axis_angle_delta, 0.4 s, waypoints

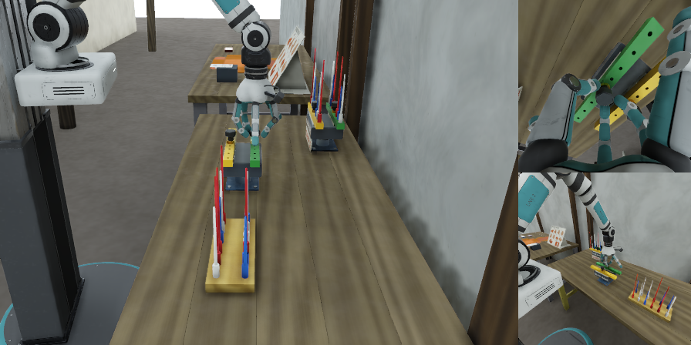R 554 -133 155, -1 0 -100, -89 46 0, 34, tips 0 -25 146, 113 -37 129, 14 20 147, -15 21 146, -113 -36 129. Base. Camera 361 -1269 561, 16 89 -42, 98 -17 2

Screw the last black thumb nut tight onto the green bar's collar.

position: 0.1 0.0 0.0; rotation: -0.02 0.04 1.00 1.9; gripper: 2.3; thumb: 0.0 0.6 0.0; index: 0.0 0.0 0.0; middle: -0.2 -0.4 0.0; ring: 0.2 -0.4 0.0; little: 0.1 0.0 0.0
base: 0.0 0.0 0.0
